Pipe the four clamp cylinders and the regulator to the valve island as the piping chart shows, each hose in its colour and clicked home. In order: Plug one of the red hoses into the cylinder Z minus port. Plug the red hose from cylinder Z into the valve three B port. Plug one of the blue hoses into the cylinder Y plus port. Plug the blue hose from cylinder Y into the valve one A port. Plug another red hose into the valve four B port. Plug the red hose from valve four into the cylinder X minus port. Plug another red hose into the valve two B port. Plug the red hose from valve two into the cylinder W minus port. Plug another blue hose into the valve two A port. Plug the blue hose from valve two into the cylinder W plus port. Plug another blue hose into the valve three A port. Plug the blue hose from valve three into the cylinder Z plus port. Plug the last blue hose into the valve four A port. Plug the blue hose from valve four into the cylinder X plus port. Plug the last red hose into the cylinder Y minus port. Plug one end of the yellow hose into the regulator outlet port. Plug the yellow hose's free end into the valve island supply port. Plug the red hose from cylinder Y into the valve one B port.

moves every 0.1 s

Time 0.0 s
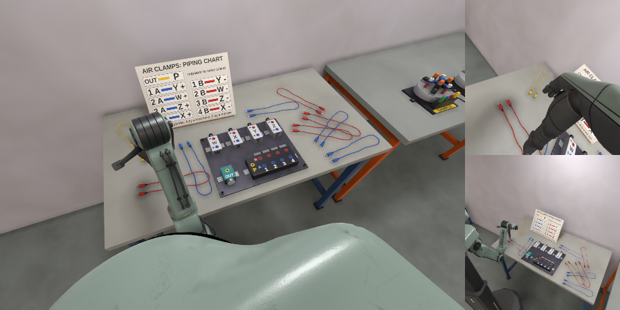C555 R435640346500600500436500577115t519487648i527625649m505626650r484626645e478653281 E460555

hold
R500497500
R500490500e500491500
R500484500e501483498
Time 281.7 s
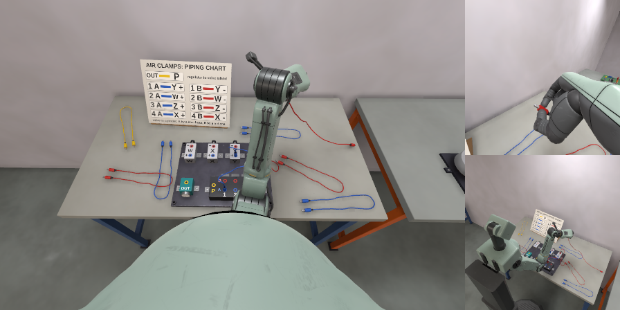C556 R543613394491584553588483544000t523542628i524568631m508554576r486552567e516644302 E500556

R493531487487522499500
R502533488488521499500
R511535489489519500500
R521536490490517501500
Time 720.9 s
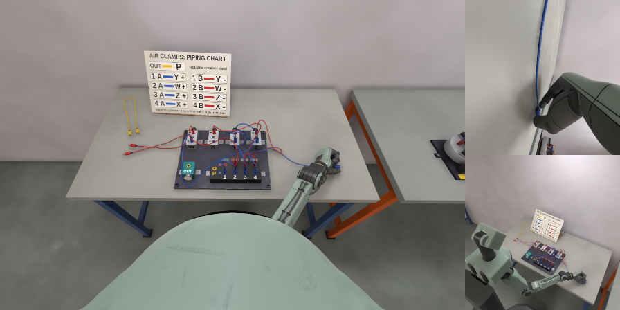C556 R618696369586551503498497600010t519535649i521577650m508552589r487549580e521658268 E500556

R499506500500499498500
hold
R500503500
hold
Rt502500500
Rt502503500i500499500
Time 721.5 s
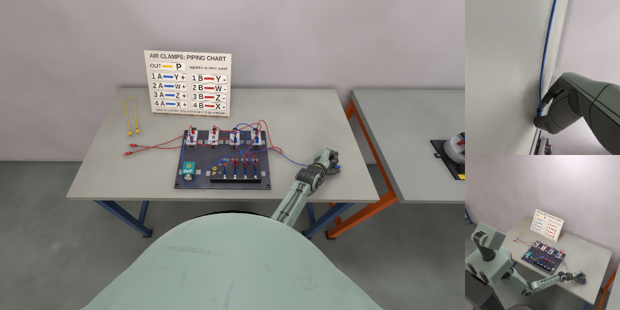C556 R618696369587549504497497600010t518535649i521576650m508552589r487549580e521658268 E500556

Rt501506500i500496500
hold
Rt501506500i501495500
Rt501506500i501494500
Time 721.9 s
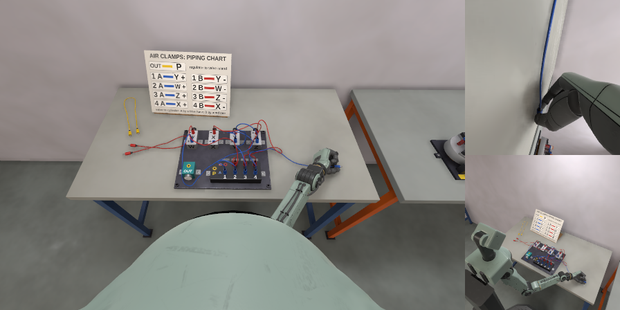C556 R618696370587549504497497600004t519540649i521575651m508552589r487549580e521658268 E500556

Rt501505500i501493500
Rt501506500i501492500
Rt501505499i501493498
Rt502512496i503486495m500500498r500500497
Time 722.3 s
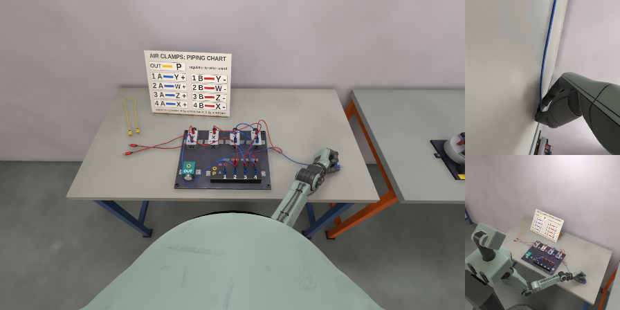C556 R618696370587549504497497600000t519544650i521572652m508552589r487549580e521658268 E500556

Rt503519492i504479491m500500496r500500496
Rt503521492i504477491
Ri504476491m500500496r500500497
R500503498m500500496r500500497
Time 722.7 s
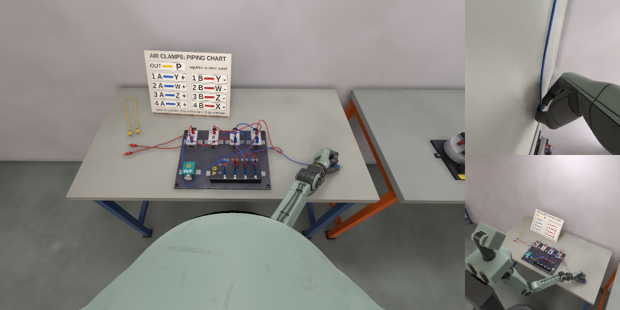C556 R618696370587549504497497600000t519545649i521571651m508552584r487549575e521658268 E500556

R500499498m500500496r500500497
R500494499m500500496r500500497
R500485500t502518494i503481493m500500496r500501497
R500479500t501512496i502487496r500501497
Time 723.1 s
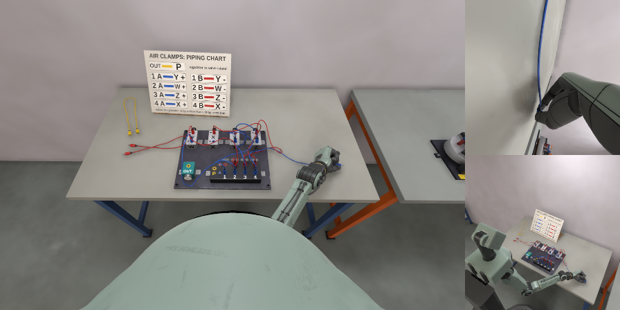C556 R618692369587550504497497600000t519545649i521571651m508553579r487549571e520658267 E500556

R500482500t501510497i502489497m500500497r500501497
R500488500m500501497r500501497
hold
Rr500501498
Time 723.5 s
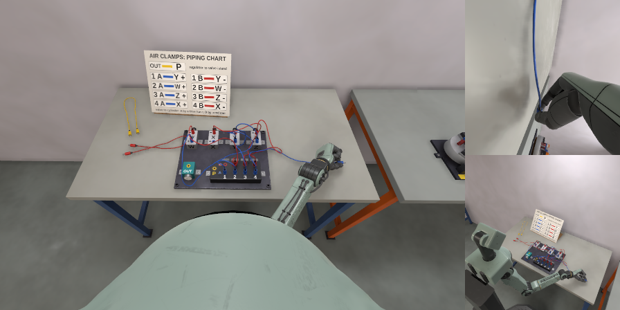C556 R618687369587550504497497600000t519544649i522571651m509553576r487551568e520658268 E500556

R500500500
R500499500
hold
hold
R499498500500501500500
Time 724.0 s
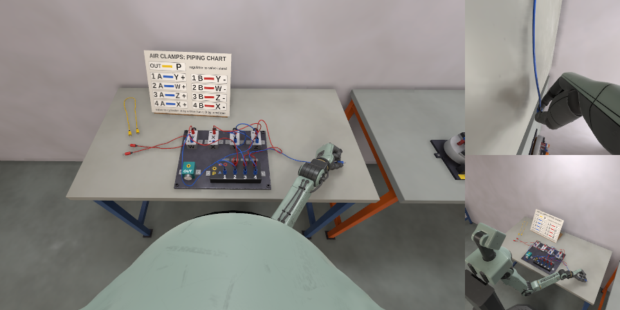C556 R618687369587550503498497600000t519544649i522571651m509554576r487551567e520658268 E500556

R497496500
R493493501500501500500
R491491501500502500500
R489487501501502501500
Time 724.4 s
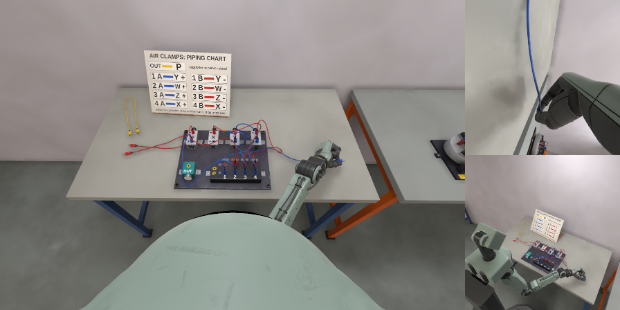C556 R615684369587550502500497600000t519544649i522571651m509554576r487551567e519658267 E500556

R486485501501502501500
R483481502501503501500
R481479502501504501500
R478477503501505502500t502512496i502487496r500501500
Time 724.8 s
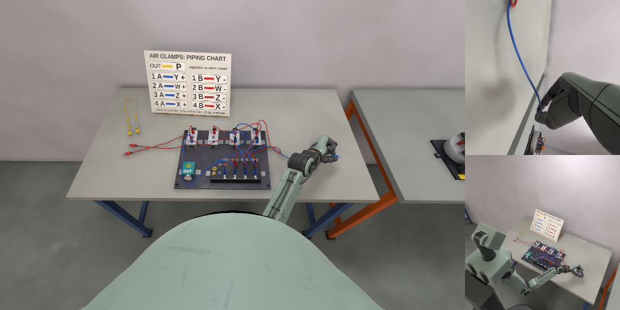C556 R606675370586552498505495600000t519544649i522571651m509554576r487551567e517659267 E500556

R476477503501505503500t502514496i502485495
R475476503501506503500t502516495i502483494
R475477504502507504500t503518494i503481493
R474477505502508505500t503520493i504480493
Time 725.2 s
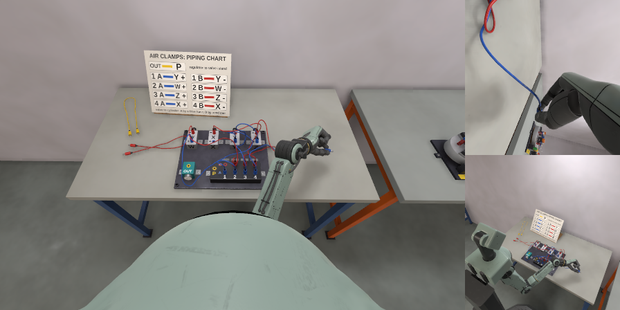C556 R595665371582557492515493599000t519544649i521571651m509554576r487552567e515658270 E500556

R473477505502509505500t503522492i504478492
R471477504503509506500
R470477504504510506500
R470478505504510507500
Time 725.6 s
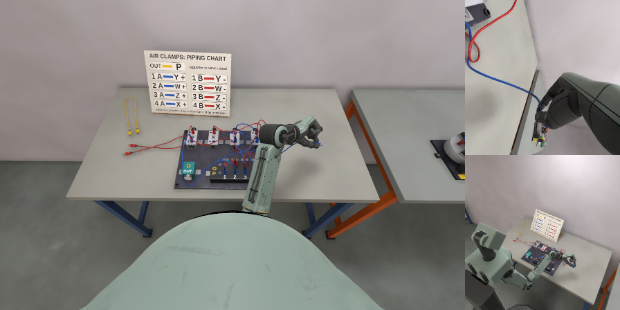C556 R581655372575564484529489595000t519544649i522571651m509554576r487552567e513657276 E500556

R470478506504510507500
R470480505504510507500
R469481505504509507500
R468483506504509508500
